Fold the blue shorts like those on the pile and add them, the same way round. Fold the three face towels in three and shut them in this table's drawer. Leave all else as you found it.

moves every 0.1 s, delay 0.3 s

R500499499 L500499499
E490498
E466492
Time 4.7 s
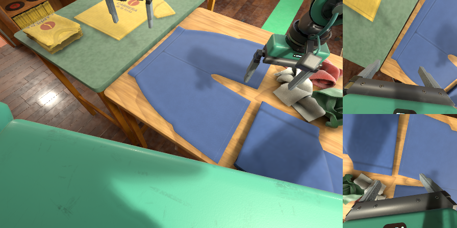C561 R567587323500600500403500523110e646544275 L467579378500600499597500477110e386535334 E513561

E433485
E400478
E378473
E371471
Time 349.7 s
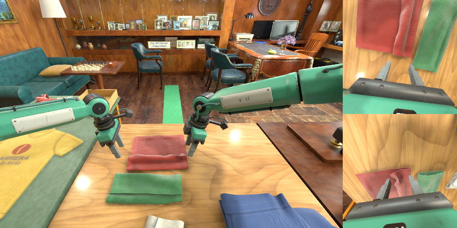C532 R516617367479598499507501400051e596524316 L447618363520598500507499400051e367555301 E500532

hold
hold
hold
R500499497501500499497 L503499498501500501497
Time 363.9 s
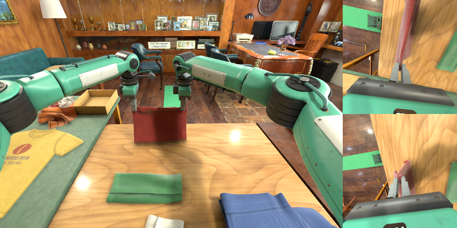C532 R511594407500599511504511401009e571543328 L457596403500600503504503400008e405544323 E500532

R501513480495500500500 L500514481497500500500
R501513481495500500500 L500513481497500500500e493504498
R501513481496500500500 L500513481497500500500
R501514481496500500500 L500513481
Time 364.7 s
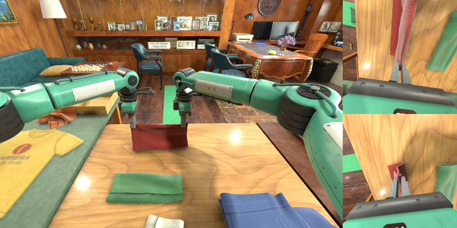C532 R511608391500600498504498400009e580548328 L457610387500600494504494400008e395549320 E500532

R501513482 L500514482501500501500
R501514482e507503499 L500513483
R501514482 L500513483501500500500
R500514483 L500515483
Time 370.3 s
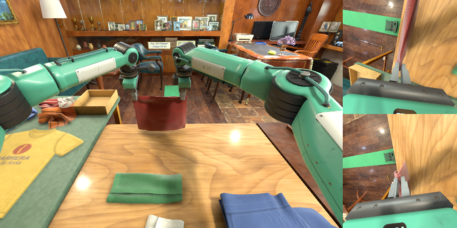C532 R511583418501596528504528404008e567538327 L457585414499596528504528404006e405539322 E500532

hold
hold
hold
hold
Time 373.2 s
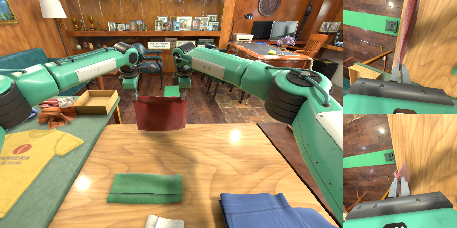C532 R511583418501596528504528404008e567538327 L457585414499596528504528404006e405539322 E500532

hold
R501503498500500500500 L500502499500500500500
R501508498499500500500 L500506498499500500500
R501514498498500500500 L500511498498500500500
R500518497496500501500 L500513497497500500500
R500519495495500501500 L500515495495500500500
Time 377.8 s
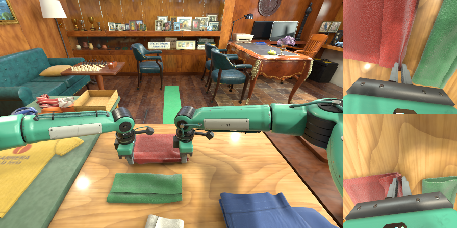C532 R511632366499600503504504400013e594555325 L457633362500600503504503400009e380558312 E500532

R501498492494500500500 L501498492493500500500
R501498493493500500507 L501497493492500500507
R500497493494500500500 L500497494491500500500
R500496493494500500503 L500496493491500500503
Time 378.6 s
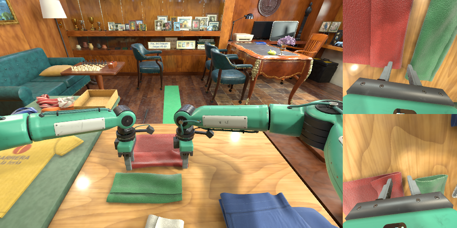C532 R512630361500599488504488401043e593556326 L457632357500599483504483402042e382559314 E500532

R500491498 L500492498501500500500
R500491499501500500500 L500492499502500500500
R500491499502500500500 L501492499503500500500e499494499
R500491499 L501492499503500500500e499493499
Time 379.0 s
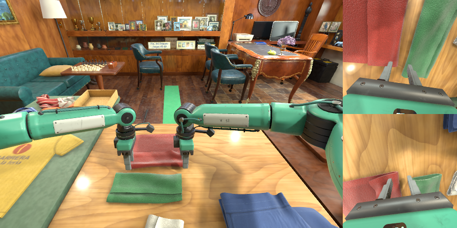C532 R512627360501599487504487401043e594554326 L457629356500598481504481402042e382558314 E500532

R501493499 L500493499
R501495499501500500500 L500495499501500500500
hold
hold
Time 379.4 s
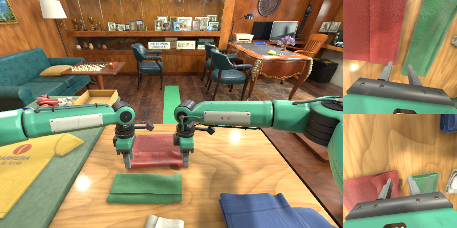C532 R512625360501599489504489401043e594553325 L457626356500599485504485401042e381556313 E500532

hold
R500498505 L500498505501500500500
R500497511 L500496511502500501500
R500496517501500501500 L500495518502500501500
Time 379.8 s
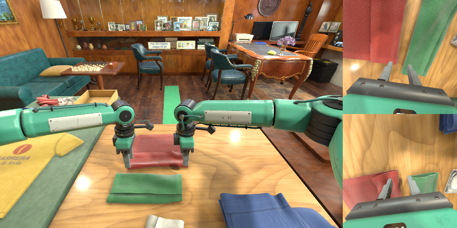C532 R512624360501599490504490401043e594552325 L457626356500599485504485401042e380556313 E500532

R500496521502500501500 L500495524503500500500
R501496524502500500500 L500495526503500500500
R501497525502500500497 L499496526503500500500
R500497525502500500497 L499497526504500500500e512499507
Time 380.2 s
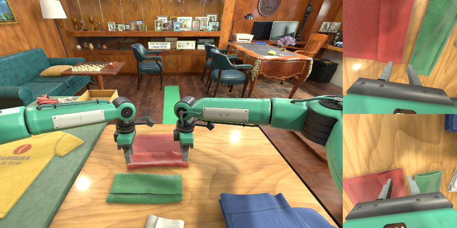C532 R511623367500600491504491401043e592553326 L457624363500599488504488401042e383556315 E500532

R500498525502500500500 L500497526504500500497e514499508
R500498526502500500500 L500497526504500500500e514501508
R500499526503500500500 L500499525503500500500e515501508
R500500526 L500500525503500501500e516502508
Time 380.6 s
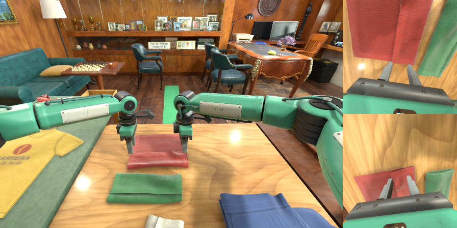C532 R511622378500600493504493400040e587553327 L457623375500600493504493400039e388555317 E500532

R501502526502500500500 L501501524503500501500
R501503526503500500500 L500502524
R500504525 L500503523502500500500
R500505525502500500500 L500504522503500500500
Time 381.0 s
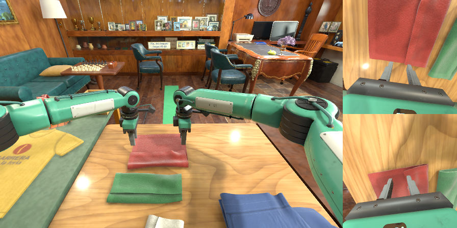C532 R511622390500600495504495400040e580555329 L456623386499600497504497400039e394556320 E500532

R501506524503500500500 L500505521
R501505519 L500505517502500500500
R500504513 L501504512
R500501506 L501501505
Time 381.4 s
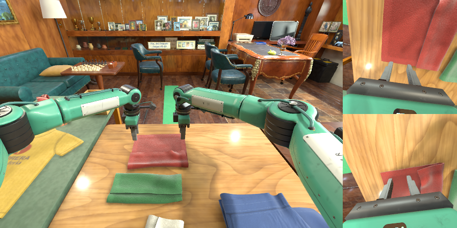C532 R511625401500600499504499400040e572559330 L456626396500600499504499400039e400559323 E500532

hold
R501499499501500500500 L500498499501500500500
R501499498
L500499499
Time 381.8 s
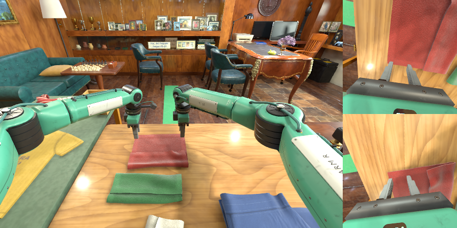C532 R511626405500600499504499400040e568560331 L456627400500600500504500400039e403560324 E500532

hold
hold
R501501500 L499501500
R501503500 L498503501
R500506500500499500500 L498506501500499500500
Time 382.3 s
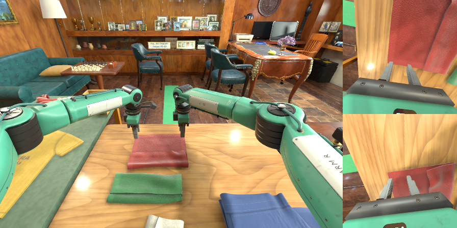C532 R511626405500600500504500400040e568560331 L456627400500600500504500400039e402560324 E500532

R500508500 L498509501e506503502
R500509500500499500500e494509500 L498510501500499500500e506505502
R501509500e494507500 L498509500500499500500e504509502
R501507499e494505500 L500508499e505508502
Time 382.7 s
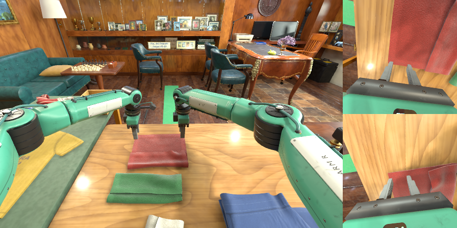C532 R511629405500600500505500400040e567562331 L455630401500600500505500400039e403560324 E500532

R500505498 L500506499e504506502
R500502499 L500502499e505504503
L500500499e504502502
hold
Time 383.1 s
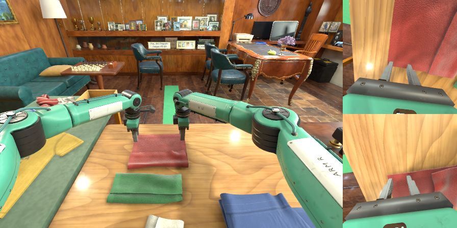C532 R511633406500600500506500400040e566563331 L455634401500600500506500400039e403563324 E500532

R500499498
hold
hold
hold
hold
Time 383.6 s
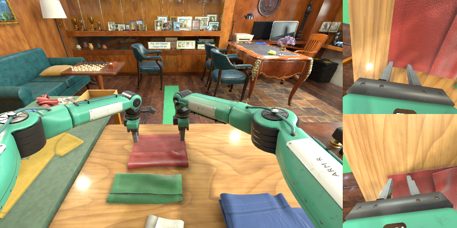C532 R511633406500600500506500400040e566564331 L455634401500600500506500400039e403563324 E500532

R500499498
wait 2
R501498498
R501499498 L500500499
R501501499 L501501499
R501503499 L501503499
R500503499 L500503498
R500503498 L500503498
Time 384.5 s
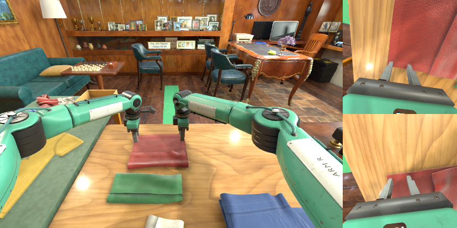C532 R511633405500600500506500400040e566564331 L455635401500600500506500400039e403563325 E500532

R500502498500500500497 L500503499
R501502498 L501503499
R501503499 L501503499500500500497
L501503499500500500496
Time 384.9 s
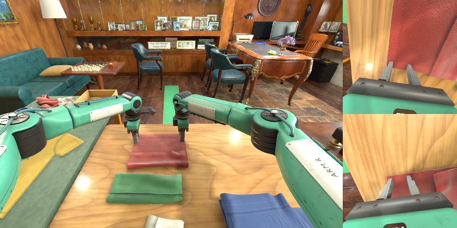C532 R511635405500600500506500400038e566565331 L455636401500600500506500400039e404564325 E500532

hold
R501503499 L500503500500500500503
hold
R501503498500500500496 L500503499500500500496
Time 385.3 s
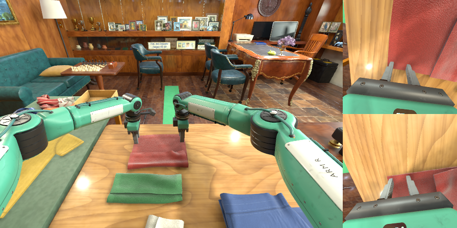C532 R511635406500600500506500400037e566565331 L455637401500600500506500400036e404565325 E500532

R501503497 L501503497
R501503497 L501503497500500500496
R501503496500500500496 L501503496
R501503496 L500503496500500500496
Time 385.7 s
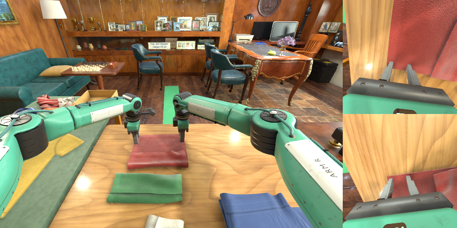C532 R511635406500600500506500400033e566565331 L455637401500600500506500400033e404565325 E500532

R501503496500500500496 L500503496
R501503496 L500503496500500500496
R501503496499500500496 L500503496
R501503495 L500503496499500501496
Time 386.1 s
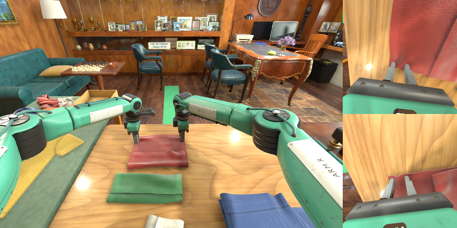C532 R511635405500600501506501400025e568565331 L455637400500600500506500400026e403565325 E500532

R501503496500500500496 L500503496
R501503496 L500503496500500500496
R501503496499500500496 L500503496
R501503496 L500503497500500500496
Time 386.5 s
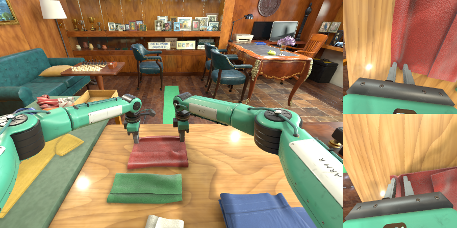C532 R511635404499600500506500400018e569564331 L455637399500600500506500400018e402565325 E500532

R501503497499500499497
L500503498499500500497
R501503498500500500497
L500503498500500501497
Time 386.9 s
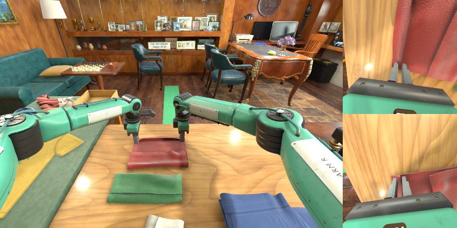C532 R511635403499600500506500400011e569564331 L455637399500600500506500400011e401564324 E500532

R501503498500500500497
hold
hold
hold
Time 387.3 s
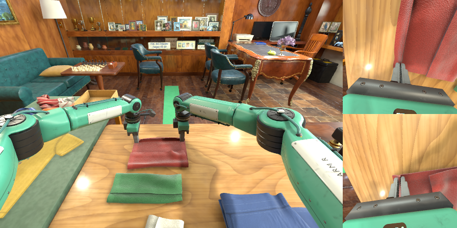C532 R511635403500600501506501400004e570564331 L455637399500600500506500400003e401564324 E500532

R501500498 L500500498499500500506
R501497497499500500506 L500497497
R501491496 L500492496
R501486495 L500486495
R501484494 L500484493
R501485492 L500485492
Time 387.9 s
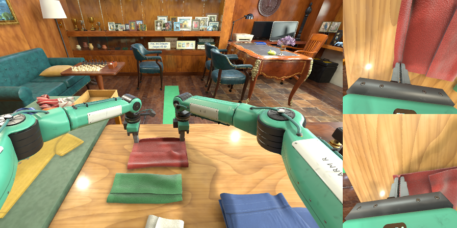C532 R511634402500600500506500400005e571563330 L455636397500600500506500400003e401564323 E500532

R501486491 L501487491
R501487490 L501488490
R501489488 L501489488
R501491486 L501490486
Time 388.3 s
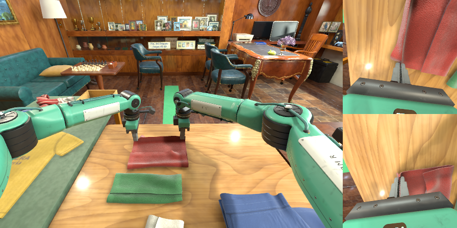C532 R511628400500600500506500400005e574559330 L455630395500600500506500400003e398561322 E500532

R501493486 L501492486
R501494486 L501494485
R501495485 L501495485e495494497
R501496484 L501496485e495494497
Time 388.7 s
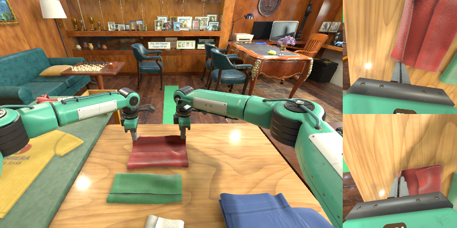C532 R512624395500600500506500400005e579556329 L455626390500600500506500400003e394559320 E500532

R501497484 L501498484e494499497
R501499485 L501500484
R501503485 L501503484
R501504485 L501504485
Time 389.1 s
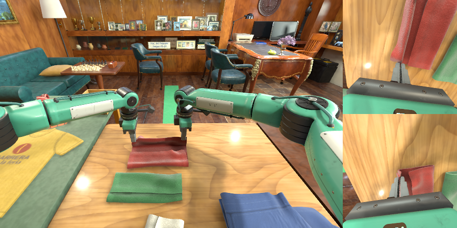C532 R512622389500600500506500400005e583553328 L456624384500600500506500400003e390556318 E500532

R501505485 L501506486
R502506486 L501507486
R501508486 L501507487
R501508487 L501507488
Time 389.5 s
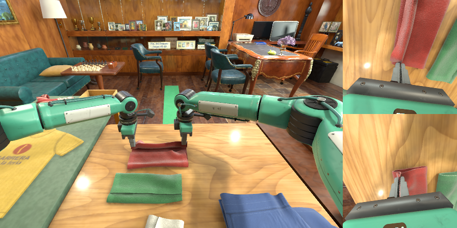C532 R512624383500600500506500400005e587554327 L456626378500600500506500400003e387557317 E500532

R501507490 L501507490
R501505494 L501506493
R501503497 L500503497
R500501498
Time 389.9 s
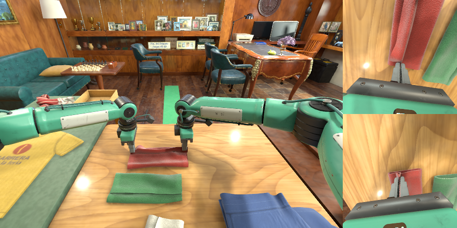C532 R513627377500600500506500400005e590555327 L456630373500600500506500400003e385559315 E500532

hold
hold
R499499498498500500510 L502498498498501500510
R498498498496500500526 L504498498496501500527
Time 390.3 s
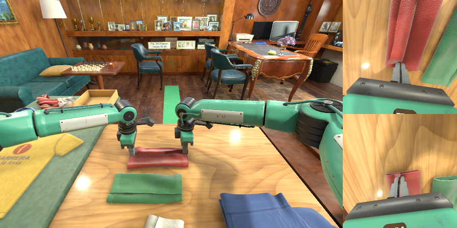C532 R513629376500600500506500400005e590555327 L456631372500600500506500400003e384559315 E500532

R499497499493501500500 L504497499493501500500
R500495499491501500510 L503494500491501500516
R500494500492500499500 L501492501492500500500
R500493501493500499509 L501492503493500500509
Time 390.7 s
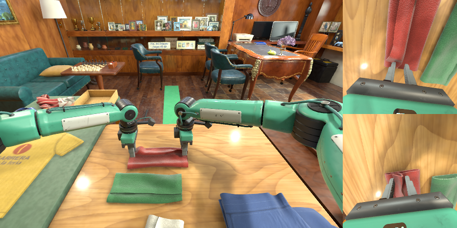C532 R512628376500600492505492400040e588556327 L457630372500600492505492400039e387559317 E500532

R501493502493500500500 L500492504493500500500
R500493502493500500505 L501492505493500500505e517498509
R499494503493500500500 L502493505493500500500
R497494503493500500504 L503494505493500500504
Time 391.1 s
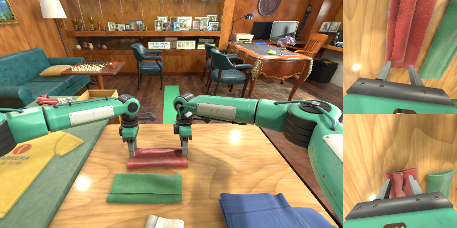C532 R512626377500598482505482402049e584557328 L458627373500598482505482402049e391560319 E500532

R495495503493500500500 L504496505493500500500
R494496504493500500500 L504495506494500500500
R495497503495500500500 L504496504495500500500
R496497501497500500500 L503497502497500500500
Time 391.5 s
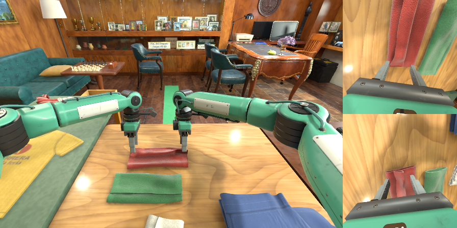C532 R511624379501596472505472404058e577558330 L459625376500596471505471404058e398559322 E500532

hold
hold
R501499499
hold
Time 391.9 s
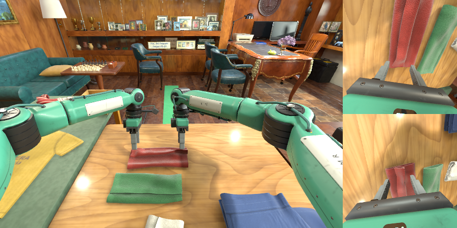C532 R509623380500594466505466406058e572560330 L460624378500594466504466406058e401560324 E500532

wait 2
R498499499
R495499498 L501499498
R492500497 L500500497499500501500
R491501497 L500500496
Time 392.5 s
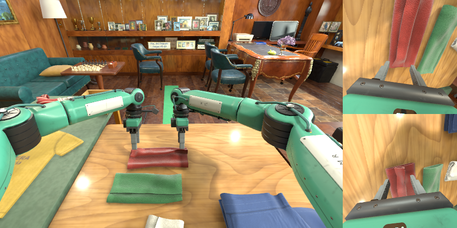C532 R508623380501594466505466406058e572560330 L460624378500594467505467406058e401560324 E500532

R490501497 L501501496
R490502497 L500501496
R491504496 L500502495
R494506495 L501503495500499500500
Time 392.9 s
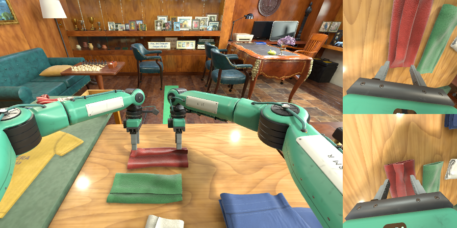C532 R505623379501594466505466406058e569560331 L460625377500594466505466406058e401560324 E500532

R496508495 L501505496
R498509496 L500506496
R499508497 L500505497
R500505497 L500503498
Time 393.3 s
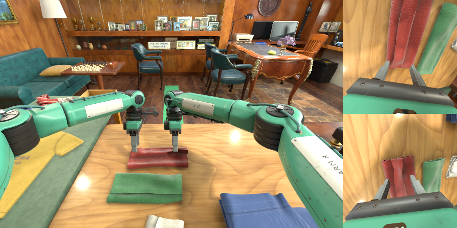C532 R501627377501594466505466406058e567562331 L460627375500594466506466406058e400561323 E500532

R501502498
hold
hold
hold
